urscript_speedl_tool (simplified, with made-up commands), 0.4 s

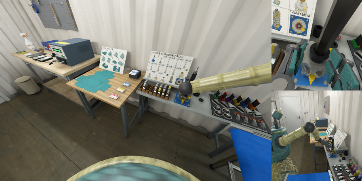R 426 479 598, 49 54 68, 81 0 -58, 52. Base. Camera 615, 0 64 76, 100 0 0

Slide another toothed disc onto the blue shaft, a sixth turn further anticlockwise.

speedl(in_tool([-0.083, -0.187, -0.088, 0.09, -0.61, -0.11]), a=5)
rq_move(191)
set_base([0.000, 0.000, 0.000])
